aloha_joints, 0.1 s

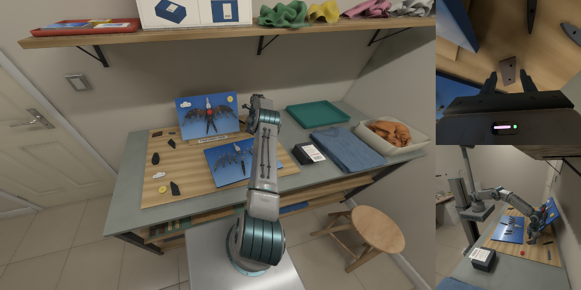R joints 27 68 6 45 -6 68 -55, 700 -290 867, 0 1 -100, 54 -84 -1, 50. Torso joints 531. Base. Head -14 47. Camera 1 130 1542, 66 -17 -73, -25 -97 0
[0.467, 1.186, 0.107, 0.780, -0.101, 1.186, -0.955, 0.46, 0.531, 0.000, 0.000, 0.000, -0.253, 0.821]

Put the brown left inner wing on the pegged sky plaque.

[0.467, 1.201, 0.107, 0.776, -0.103, 1.176, -0.959, 0.46, 0.531, 0.000, 0.000, 0.000, -0.252, 0.822]
